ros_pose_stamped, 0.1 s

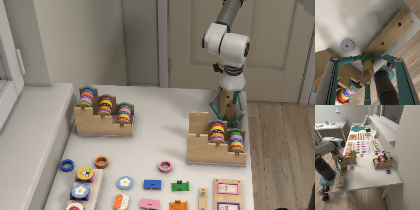R 309 -269 39, 0 0 -100, -100 7 0, 36, tips 0 -23 198, 22 13 199, -22 13 198. Base. Camera 712 891 1115, -10 -76 -64, -99 15 -2
pose: {position: {x: 0.3085, y: -0.2694, z: 0.0389}, orientation: {x: -0.682, y: 0.731, z: 0.001, w: 0.001}}
gripper: {position: 0.0363}
thumb: {thumb_x: 0.0000, thumb_y: -0.0230, thumb_z: 0.1983}
index: {index_x: 0.0218, index_y: 0.0132, index_z: 0.1987}
middle: {middle_x: -0.0215, middle_y: 0.0128, middle_z: 0.1984}
base: {forward: 0.0000, left: 0.0000, turn_left: 0.000}

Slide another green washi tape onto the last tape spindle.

pose: {position: {x: 0.3084, y: -0.2687, z: 0.0357}, orientation: {x: -0.682, y: 0.731, z: 0.001, w: 0.001}}
gripper: {position: 0.0238}
thumb: {thumb_x: 0.0000, thumb_y: -0.0231, thumb_z: 0.1983}
index: {index_x: 0.0223, index_y: 0.0132, index_z: 0.1992}
middle: {middle_x: -0.0221, middle_y: 0.0128, middle_z: 0.1989}
base: {forward: -0.0001, left: 0.0000, turn_left: 0.000}
